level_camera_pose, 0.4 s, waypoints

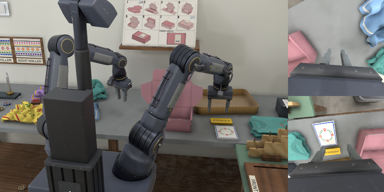R 351 666 1399, 3 98 19, -99 0 14, 70. L -121 671 1556, 4 98 20, -83 -8 55, 30. Base. Camera 801, 0 39 92, 100 1 0
R588666600503598519401500514070 L470668639504598520417492555030 B500500500

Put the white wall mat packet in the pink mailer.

R599677597503598520400501509110 L444666645505597524438484577030
